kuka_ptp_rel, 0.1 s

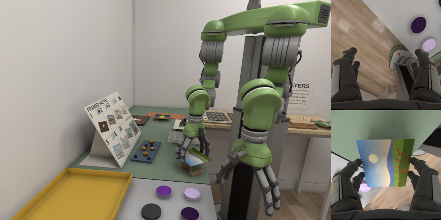R joints -44 -25 72 60 129 137 -10, 353 70 78, 0 1 -100, -100 -5 0, 109, tips 18 -62 147, 18 63 148, -18 63 148, -18 -62 148. L joints 31 -26 85 55 60 -148 130, 411 394 138, 0 0 -100, 17 -98 0, 126, tips 18 74 147, 18 -74 147, -18 -74 147, -18 74 147. Torso joints 727. Base. Camera 823 708 478, -44 -86 -26, -89 45 4

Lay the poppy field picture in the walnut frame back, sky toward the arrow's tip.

R: PTP_REL {A1 -0.02, A2 -0.53, A3 2.65, A4 -0.92, A5 -1.83, A6 2.43, A7 -1.81}
R: GRIP(93.9)
